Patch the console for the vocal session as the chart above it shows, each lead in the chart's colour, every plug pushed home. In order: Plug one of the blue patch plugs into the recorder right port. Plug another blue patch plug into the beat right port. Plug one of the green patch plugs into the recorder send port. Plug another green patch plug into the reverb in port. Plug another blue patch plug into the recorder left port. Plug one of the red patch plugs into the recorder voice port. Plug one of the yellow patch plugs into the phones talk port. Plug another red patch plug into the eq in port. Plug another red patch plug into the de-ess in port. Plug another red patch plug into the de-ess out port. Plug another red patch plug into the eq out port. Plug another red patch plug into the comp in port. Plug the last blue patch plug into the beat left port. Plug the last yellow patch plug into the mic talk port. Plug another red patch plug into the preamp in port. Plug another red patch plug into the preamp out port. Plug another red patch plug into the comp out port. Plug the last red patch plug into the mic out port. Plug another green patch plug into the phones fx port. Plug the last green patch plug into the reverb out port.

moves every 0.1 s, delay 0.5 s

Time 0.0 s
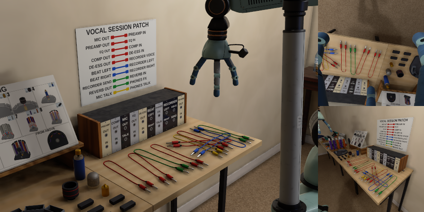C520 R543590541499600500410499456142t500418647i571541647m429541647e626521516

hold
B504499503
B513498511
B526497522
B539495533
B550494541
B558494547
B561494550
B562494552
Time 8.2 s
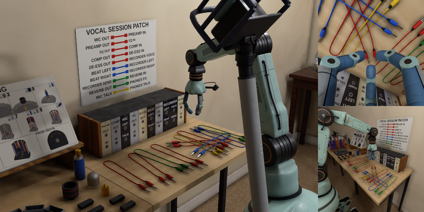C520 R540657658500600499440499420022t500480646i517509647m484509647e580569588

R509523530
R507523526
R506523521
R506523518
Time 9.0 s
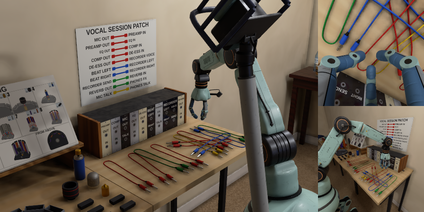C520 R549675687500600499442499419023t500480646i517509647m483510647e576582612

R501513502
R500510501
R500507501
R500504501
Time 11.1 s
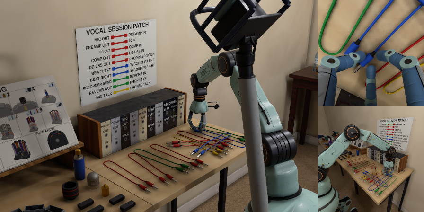C520 R547692694501600500447500415023t500480646i517509647m483510647e572591621

R500506500
R500506500
R500500500
Ri500501500
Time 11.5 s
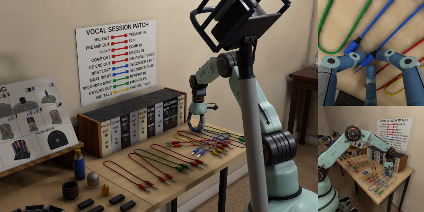C520 R546695695500600500448500415023t500480646i517509647m483510647e572592622

hold
hold
hold
hold
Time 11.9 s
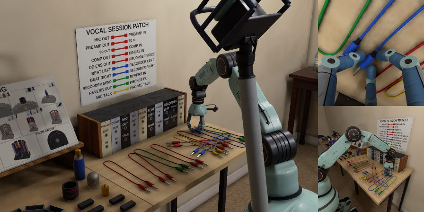C520 R546696695500600500448500415022t500480646i517509646m483509646e572593622

Rt500503500i497498500m503498500
Rt500504500i496498500m504498500
Rt500504500i496498500m504498500
Rt500499500i499500500m504497500
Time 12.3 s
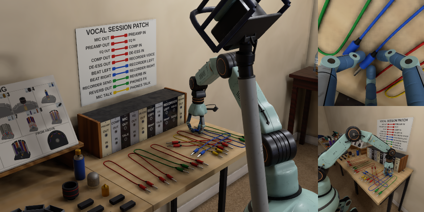C520 R546696695500600500447500415023t500480646i517510646m483510646e572593622

Rt500506497i493495496m507495496
Rt500517491i480487487m520488487
Rt500528483i469481475m529482475
Ri473482477m524484479
Rt500521488i483486486m512487490
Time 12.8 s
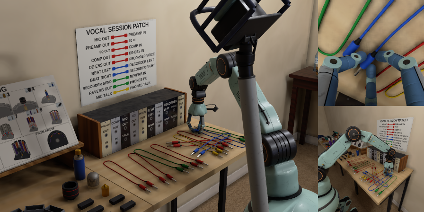C520 R546696695500600500447500415017t500483647i514509647m486508647e572593622

Rt500521488i484485487m511486490
R500498500
R500493500i484484487m511485490
R501485499
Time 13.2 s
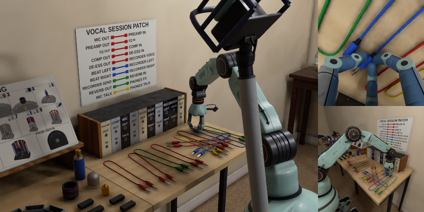C520 R546696695500600500447500415006t500484646i508507644m496507643e572593622

R503472496i485483487m510484490
R504461491
R504454482t500522487i485483486m509484490
R498456475500499500500t500525485i483482484m511483488
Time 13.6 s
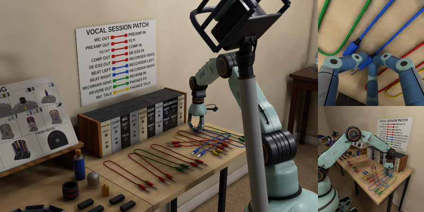C520 R546695695500600500447500415007t500485645i508507644m495507643e572592622

R479472472t500528482i480480480m514481484
R461492476499499500500t500530479i477479477m517479481
R451512489t500528481i480480481m513481485
R453524502499499500500t500523486i486482486m508483490
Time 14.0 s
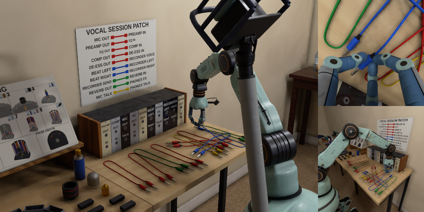C520 R547682692500600500447500415006t500484646i508507644m495506643e575584614

R460528510t500522487i486482487
R470526513500499501500t500527482i483481483m511481487
R482519511t500531479i479479480m514479485
R491511507t501532477i478479478m515478483
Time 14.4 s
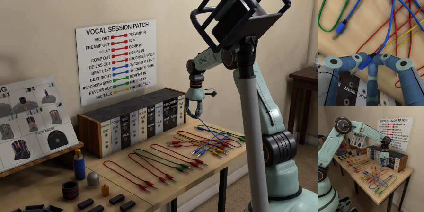C520 R536673682500600501449501414006t500485645i508506644m495506643e571582609

R496504504t501525485i485481486m507481490
Rt501521488i488483488m504482492
R500500500t501523486
Rt501526483i488482488
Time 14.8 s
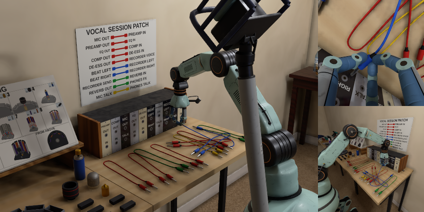C520 R520684686500600500450500413006t500485645i508506644m495506643e563592616

hold
Rt501527483i489482489m503482493
hold
hold
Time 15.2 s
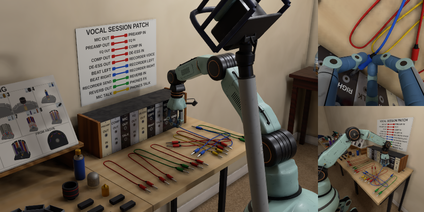C520 R519686687500600500450500413006t500484645i508506644m495506643e562594617

R499500501
R498500502t501527482i490482489
R496501503t501526483
R496501504500501500500
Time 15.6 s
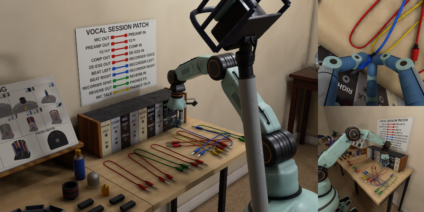C520 R519686687500600500450500413006t500485645i508506644m495506643e562594617

R496500504t501524485m505482491
R496500504501501500500
R496501504
R496500504
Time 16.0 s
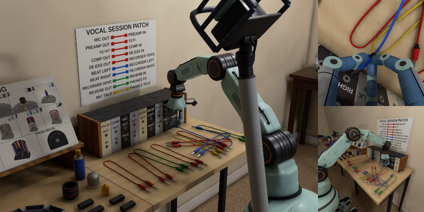C520 R518686688500600500450500413005t500486644i507506644m493506644e562595618

R496500504500500501500
R496500504502500503500
R496499503504500504500i490481488m507481490
Rt501525484i490481487m507481489
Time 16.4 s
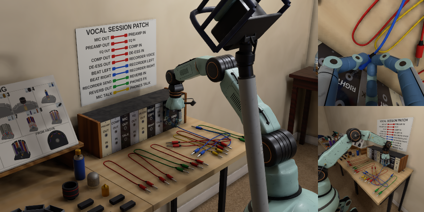C520 R516686689500600501449500414005t500486644i507506644m493506644e561596619

Rt501526483
Ri489480486m508480488
Rm509480488
R500500501501500501500t501525484i488479485m510479487
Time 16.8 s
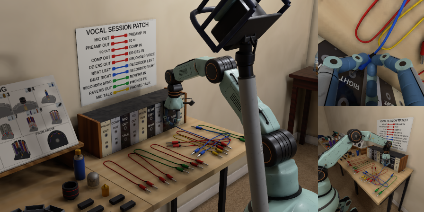C520 R515686691497600503449501414005t500486644i507506644m493506644e561596619

R498500502505500505500m510479486
R497500503508499509500i487478484m511478486
R496499503510499510500t501527482i484477481m513477483
R495499504509500509500t500519489i487486488m511485489
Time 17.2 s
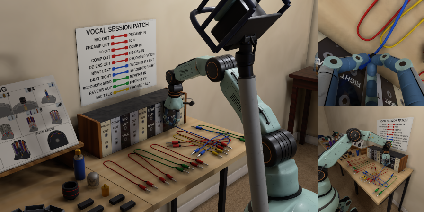C520 R514686691496600504449501414005t500487644i507506644m493506644e561596619

R497499503505500505500t500504498i497496498m502496498
R498499502502500502500t500497501i501501500m498501500
Ri502501500
hold
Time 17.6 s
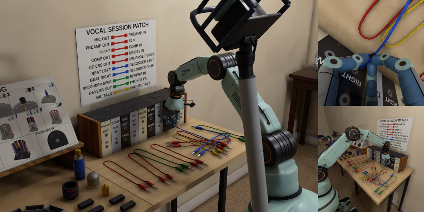C520 R514686692487598512449504414005t500487644i507505644m493506644e564591615

hold
R500502500501500502500t500499500
R501504499506499506500
R502504498510498509500t500499500
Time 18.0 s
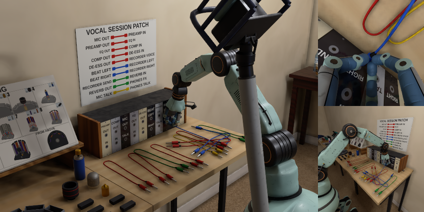C520 R513685693481596518448506415006t500487643i509507645m493506644e565589614

R503504497510499510500i499498500
R503504498508500509500
R502503499505500505500
R501502500
